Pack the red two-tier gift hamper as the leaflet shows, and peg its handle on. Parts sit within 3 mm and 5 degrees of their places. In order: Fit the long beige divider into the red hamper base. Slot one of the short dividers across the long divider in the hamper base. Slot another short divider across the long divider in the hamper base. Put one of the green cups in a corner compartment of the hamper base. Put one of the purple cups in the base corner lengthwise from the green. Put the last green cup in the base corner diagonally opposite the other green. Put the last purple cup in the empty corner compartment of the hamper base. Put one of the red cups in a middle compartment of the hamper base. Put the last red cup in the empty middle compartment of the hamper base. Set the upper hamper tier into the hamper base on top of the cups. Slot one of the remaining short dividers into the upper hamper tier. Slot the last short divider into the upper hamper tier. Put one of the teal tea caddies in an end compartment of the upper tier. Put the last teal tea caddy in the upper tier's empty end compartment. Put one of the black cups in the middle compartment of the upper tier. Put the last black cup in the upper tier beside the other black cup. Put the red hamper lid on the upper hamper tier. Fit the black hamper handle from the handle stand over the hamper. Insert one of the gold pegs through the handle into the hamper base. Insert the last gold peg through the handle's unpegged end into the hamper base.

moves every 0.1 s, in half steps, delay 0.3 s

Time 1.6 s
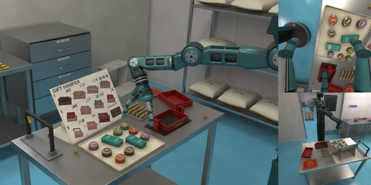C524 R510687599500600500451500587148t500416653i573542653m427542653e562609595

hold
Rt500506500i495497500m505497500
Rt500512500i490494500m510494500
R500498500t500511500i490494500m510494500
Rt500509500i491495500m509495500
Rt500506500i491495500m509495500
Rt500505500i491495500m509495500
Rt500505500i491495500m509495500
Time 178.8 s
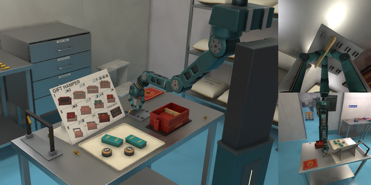C524 R505732712495600504579506439007t500488653i510506653m490506653e560664647

Rt500523488i475485482m522487482
Rt500530482i469482474m529483473
Rm528483474
Rm527484475
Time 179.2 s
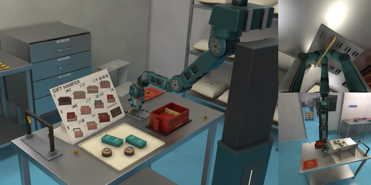C524 R505733711495600504579506439003t500487653i508505652m494504653e560664647

Rt500527482m527484475
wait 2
R500480500
R502462499500498500500
R507458494501484498500m527483476
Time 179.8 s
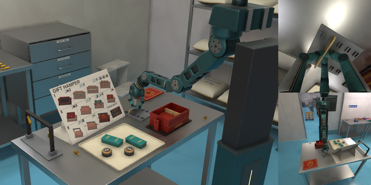C524 R505733711495600504579506439000t500489653i506503651m495503652e560664647

R513462488501468496500m526483476
R517468485498452494500m526483476
R519476487497442495500m526483476
R518482489497438497500m526483476
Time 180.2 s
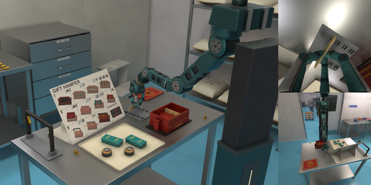C524 R505726711496600504582506443000t500489652i506503651m495503652e562665646

R517488487499436496500m526483476
R515492488499442496500m526483476
R513494488499450498500t501528482m526483476
R511496489498458499500m526483477
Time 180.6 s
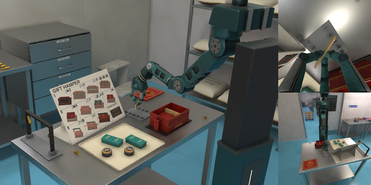C524 R509720708498600502598502481000t500489652i506503651m495503652e564664648

R510496491498468499500t501528482m526483477
R509496494498478499500t501528482m526483477
R507500496498488499500t501528482m526483477
Rt501528482m525483477
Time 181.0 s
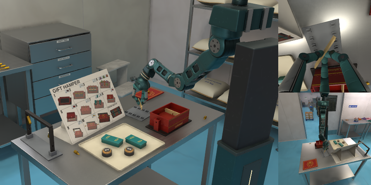C524 R512719705499600501598500520000t500489653i506503651m495503652e564662651

R500500500500498500500t501528482m525483477
Rm525482477
Rt501528481m525482477
R500498500t501528481m525482477
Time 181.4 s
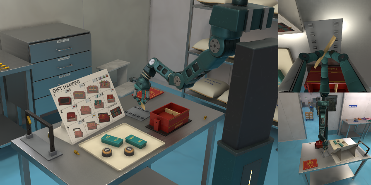C524 R514719704500600500595500531000t500489653i506503651m495503652e564661653

R500490500t501528481m525482477e500490500
R500474500t501528481m525482477e500474500
R500462500t501528481m525482477e500462500
R502460499t501528482m524482478e500458500
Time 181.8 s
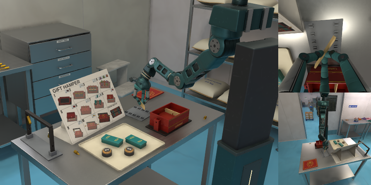C524 R513719704500600500595500531000t500489652i506503651m495503652e564661653

R502468499t501528482m524482478e500466500
R500484500t501528481m524482478e500482500
Rt501528481m524482478
Rt501528481i472483475m524482478
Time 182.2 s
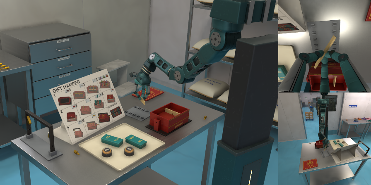C524 R514710704500600500595500531000t500489652i506503651m495503652e564654653

Rt501528481i472483475m524482478
Rt501528482i472483475m524482479
Rt501528482i472483475m524482479
R503498497505494503500t501528482i472483475m524482479
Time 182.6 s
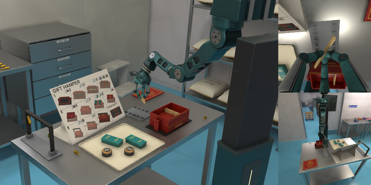C524 R514709704500600500595500531000t500489652i506503651m495503652e564651653

R507496494510484508500t501528481i472482474m523482478
R511494489519472509500t501528481i472482474m523482478
R515490486528462513500t501528481i472482474m523482479
R518490483533456514500t501528481i472482474m523482479
R520490482536452511500t501528481i472482474m523482479
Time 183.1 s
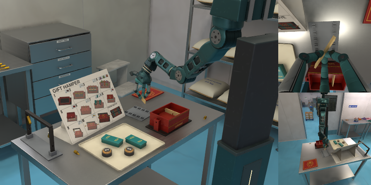C524 R514709704497600504593501537000t500489652i506503651m494503652e566654651

R519490485539450506500t501528481i472482474m523482479
R519492485540450502500t501528481i472482474m523482479
R517494487541450497500t501528482i472481474m523482480
R515494488540450493500t501528481i472481473m523482479
